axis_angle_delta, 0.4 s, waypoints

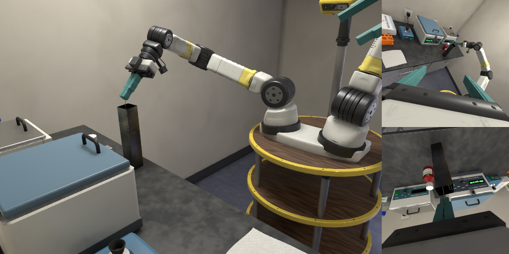R 702 -386 278, 73 9 -68, -13 99 0, 0. L 368 206 496, 42 -72 -55, -62 -67 41, 110. Camera 1225 507 556, -63 -68 -37, -72 69 -3

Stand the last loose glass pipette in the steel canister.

right position: 0.0 0.0 -2.8; rotation: 0.81 -0.57 0.12 0.3; gripper: 0.0
left position: 0.0 0.0 0.0; rotation: -0.34 -0.91 0.24 0.1
